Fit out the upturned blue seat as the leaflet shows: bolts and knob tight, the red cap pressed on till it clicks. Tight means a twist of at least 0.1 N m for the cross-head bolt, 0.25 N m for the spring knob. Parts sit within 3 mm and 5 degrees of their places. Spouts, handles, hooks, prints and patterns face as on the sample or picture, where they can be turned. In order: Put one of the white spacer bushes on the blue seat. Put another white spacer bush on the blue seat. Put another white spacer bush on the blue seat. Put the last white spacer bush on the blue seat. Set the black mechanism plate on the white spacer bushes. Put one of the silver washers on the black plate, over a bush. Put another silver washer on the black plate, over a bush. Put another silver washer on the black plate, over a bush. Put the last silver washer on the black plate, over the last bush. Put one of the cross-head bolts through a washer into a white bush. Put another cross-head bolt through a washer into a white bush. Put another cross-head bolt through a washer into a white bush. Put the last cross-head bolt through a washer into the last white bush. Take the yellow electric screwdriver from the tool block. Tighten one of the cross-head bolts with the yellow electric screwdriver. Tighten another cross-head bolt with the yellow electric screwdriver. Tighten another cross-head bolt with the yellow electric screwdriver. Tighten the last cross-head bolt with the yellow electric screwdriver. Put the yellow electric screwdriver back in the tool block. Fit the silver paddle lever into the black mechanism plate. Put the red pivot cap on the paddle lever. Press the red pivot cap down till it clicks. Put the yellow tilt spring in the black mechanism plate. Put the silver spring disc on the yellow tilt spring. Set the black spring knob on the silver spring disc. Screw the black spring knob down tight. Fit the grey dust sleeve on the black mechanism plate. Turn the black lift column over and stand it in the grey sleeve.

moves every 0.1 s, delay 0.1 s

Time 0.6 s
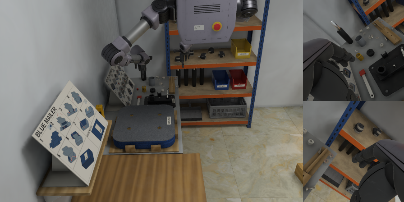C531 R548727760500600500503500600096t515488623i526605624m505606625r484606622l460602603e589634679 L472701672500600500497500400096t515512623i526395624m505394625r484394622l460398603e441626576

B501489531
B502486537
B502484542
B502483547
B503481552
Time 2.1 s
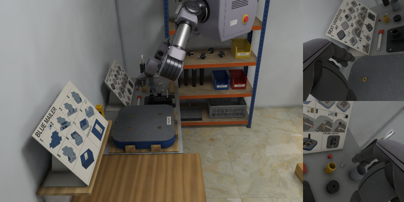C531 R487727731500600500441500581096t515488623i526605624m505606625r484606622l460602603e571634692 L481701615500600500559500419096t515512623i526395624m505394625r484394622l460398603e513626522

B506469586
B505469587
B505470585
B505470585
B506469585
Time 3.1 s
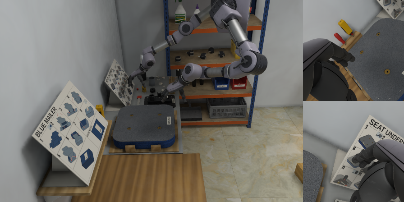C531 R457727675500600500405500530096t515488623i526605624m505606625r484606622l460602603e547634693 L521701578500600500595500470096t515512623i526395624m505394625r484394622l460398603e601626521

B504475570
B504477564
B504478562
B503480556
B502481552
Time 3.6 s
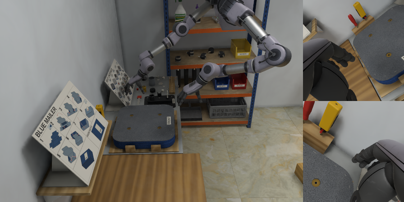C531 R456727649500600500400500506096t515488623i526605624m505606625r484606622l460602603e539634688 L542701571500600500600500494096t515512623i526395624m505394625r484394622l460398603e634626536

B502483545
B502485541
B502488534
B501490529
B501492522
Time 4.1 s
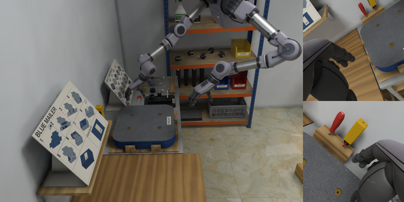C531 R459727633500600500400500490096t515488623i526605624m505606625r484606622l460602603e534634685 L555701569500600500600500510096t515512623i526395624m505394625r484394622l460398603e653626551

B501494517
B500496510
hold
hold
hold
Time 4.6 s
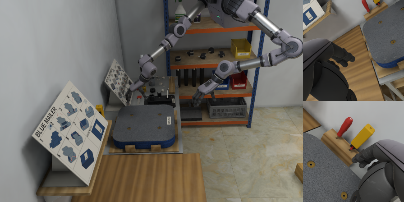C531 R460727629500600500401500486096t515488623i526605624m505606625r484606622l460602603e533634683 L559701569500600500599500514096t515512623i526395624m505394625r484394622l460398603e659626556

hold
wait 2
Rr501492501l500499501
Rr503462496l504480506
Rr505438470l511449497
Rr504447450l512439470
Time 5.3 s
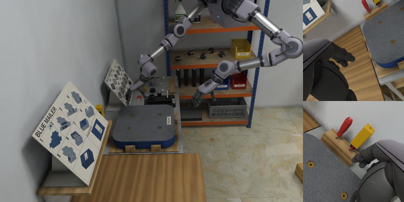C531 R460727629500600500401500486096t515488623i526605624m505606625r485593623l461597606e533634683 L559701569500600500599500514096t515512623i526395624m505394625r484394622l460398603e659626556

Rr501473454l508460452
Rr500495473l502486463
hold
Rr500500495l500500495
Rr500500498 Lm500501500
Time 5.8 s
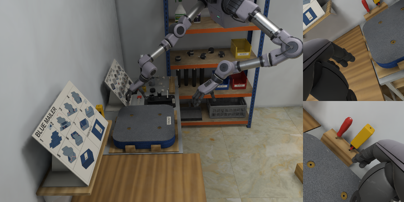C531 R460727629500600500401500486096t515488623i526605624m505606625r489540569l473537564e533634683 L559701569500600500599500514096t515512623i526395624m505394625r484394622l460398603e659626556

Lm500515500r501508501l500501501
Lm500547485r503538496l504520506
Lm500555465r505562470l511551497
Li500501500m500542453r504553450l512561470
Lm500518464r502527454l508540452
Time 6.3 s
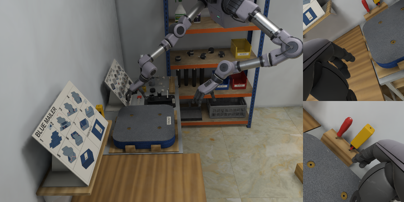C531 R460727629500600500401500486096t515488623i526605624m505606625r489540566l473537560e533634683 L559701569500600500599500514086t515512623i526395624m505427619r486419621l463410608e659626556

Lr500505473l502514463
Li500499500
Lr500500495l500500495
Lr500500498
R497501501498501501500
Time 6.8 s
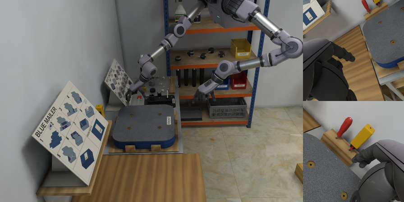C531 R460727629500600500401500486096t515488623i526605624m505606625r489540566l473537560e533634683 L559701569500600500599500514072t515512623i526395624m505457575r489460567l473463563e659626556

R493502504496503503500
R488503507493506505500
R484503510489508507500
R480503514486509509500
R478503518483510511500
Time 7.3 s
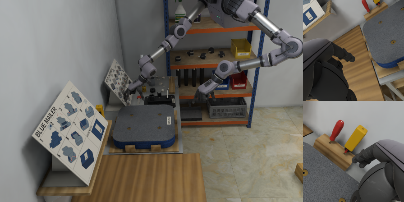C531 R455727631493599490400492494096t515488623i526605624m505606625r489540566l473537560e534638686 L559701569500600500599500514071t515512623i526395625m505457575r489460566l473463560e659626556

R477501522480510513500
R479499525478509513500
R483497530475508514500
R488493532473505514500
R495489536472502514500e522528531
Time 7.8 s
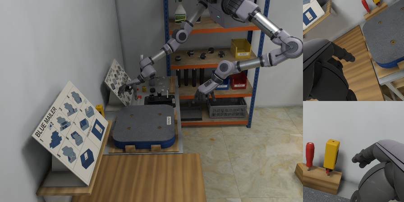C531 R444727641469587462405473516096t515488623i526605624m505606625r489540566l473537560e539648697 L559701569500600500599500514071t515512623i526395625m505457575r489460566l473463560e659626556

R500482540471497514500e524527533
R505473543473491515500
R507461545479484515500
R509451547487478515500
R513448546495474513500
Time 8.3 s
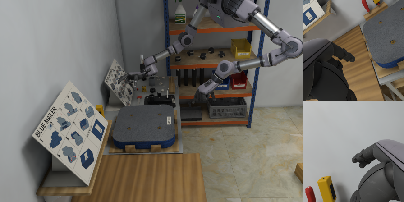C531 R443713662456545423413458525096t515488623i526605624m505606625r489540566l473537560e551661715 L559701569500600500599500514071t515512623i526395625m505457575r489460566l473463560e659626556

R521453544503472508500
R529461543509472503500
R534472542514474497500
R537479544519477492500
R537484547524482488500
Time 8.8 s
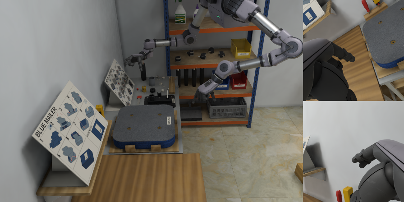C531 R458692685494549413416450478096t515488623i526605624m505606625r489540566l473537560e559664738 L559701569500600500599500514071t515512623i526395625m505457575r489460566l473463560e659626556

R536487549527487485500
R533488549528493485500
R530487548528498486500
R527486545527502487500
R524484543526505489500
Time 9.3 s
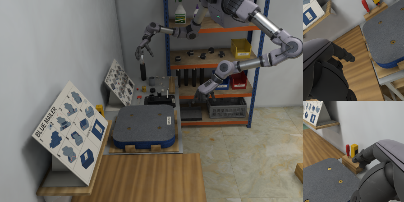C531 R479686711526580446415493448096t515488623i526605624m505606625r489540566l473537560e566661757 L559701569500600500599500514071t515512623i526395625m505457575r489460566l473463560e659626556

R520484539523508491500
R517484533520509494500
R514485527517508496500
R512486522514507497500
R508489515510506498500
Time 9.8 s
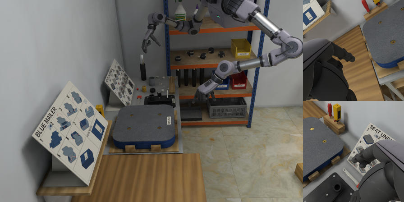C531 R491678732535591476410526465096t515488623i526605624m505606625r489540566l473537560e570656768 L559701569500600500599500514071t515512623i526395625m505457575r489460566l473463560e659626556

R505493509506504499500
R502497504
R500499502501500500500
hold
hold
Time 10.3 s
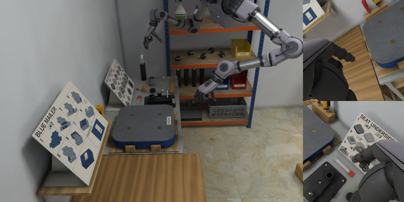C531 R493675737536592483408531474096t515488623i526605624m505606625r489540566l473537560e571655771 L559701569500600500599500514071t515512623i526395625m505457575r489460566l473463560e659626556

hold
Rt500503501i500497501m500497500 L491500494500498499500t500497501i500503501
Rt500507501i499493501m500493500 L481500488501496498500t500493501i499507501
Rt500510501i499491501m500490500 L471498485503495496500t500490501i499510501
Rt500511500i499490500m500489500 L465495484504495494500t500489500i499510500
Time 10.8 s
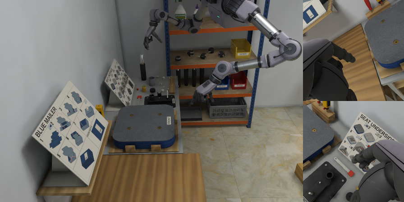C531 R493675737536592483408531474096t515491624i526602625m505603625r489540566l473537560e571655771 L555701567501600501599499517067t515509624i526398626m505457575r489460566l473463560e656629556

Rt500510500i499490500m500489500 L458489489507497494500t500490499i499510498
Rt500510500i499490500m500489500 L455484495509500493500t500490493i499510493
Rt500510500i499490500m500489500 L457477501510504493500t500490489i499510489
Rt500511500i499490500m500489500 L460472508511508495500t500490485i499509486
Rt500511500i499490500m500490500 L465467511511511496500t500490490i499509491
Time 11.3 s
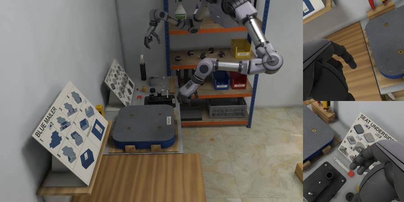C531 R493675737536592484408531474063t515507624i524586626m505586625r489540566l473537560e571655771 L534694564514598514597484518040t515491618i524417619m505457575r489460566l473463560e634643554

Rt500510499i500496499m500495499r500500499l500501499 L470465513510512497500t500490495i499509495
Rt500499500i500499500m500499500r500501500 L475464514509514498500t501494499i500505498m500500499r500500499l500499499
Rt500499500i500498500m500498500 L478463515509515499500t500497500i500501500r500499500
Rt500501500i500499500m500499500 L483463514507515499500t500498500i500501500r500500501
Rt501519497i499491499m500492498r500500498l500500499 L486463513506515500500t500491497i499509497m500500498r500500499l500500499
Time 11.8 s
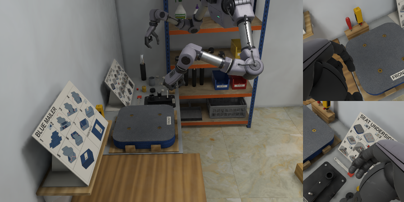C531 R493675737536592483408531474047t515516624i523578626m505577625r489540566l473538559e571655771 L519675572524593527597477491022t516479609i523428609m505457574r489460565l473462559e610647552

Rt500501500i500499500m500499500r500499500l500499500 L489462512506516501500t500501500i500501500m500500501r500501500l500501500
Rt500497501 L491464510505516501500t500499500i500502500m500500501
Rl500500501 L494470508504513501500t500503501i500497502r500500501l500500501
R500499500 L496475508503511502500
L498483505502508501500
